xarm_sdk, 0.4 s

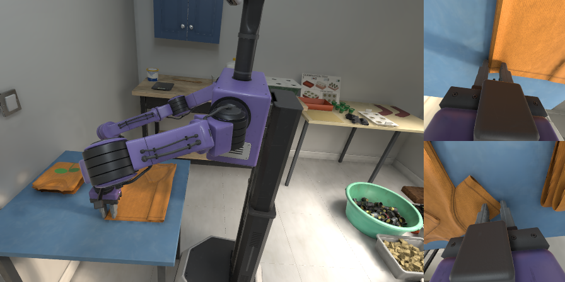R 588 -28 815, 0 -1 -100, 99 15 0, 27. L 468 227 817, 0 0 -100, -99 -15 0, 27. Base. Camera 59 788 1507, 8 -87 -49, -99 -14 9
right.set_servo_cartesian([587.9, -28.2, 814.7, 179.9, 0.3, 98.7])
right.set_gripper_position(248)
left.set_servo_cartesian([468.0, 226.7, 816.6, 179.8, 0.1, -81.5])
left.set_gripper_position(242)
base.move(0.0, 0.0, 0.0)

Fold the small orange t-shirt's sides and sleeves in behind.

right.set_servo_cartesian([587.5, -28.8, 810.6, 179.8, 0.3, 98.6])
left.set_servo_cartesian([467.8, 226.8, 814.2, 179.8, 0.0, -81.5])
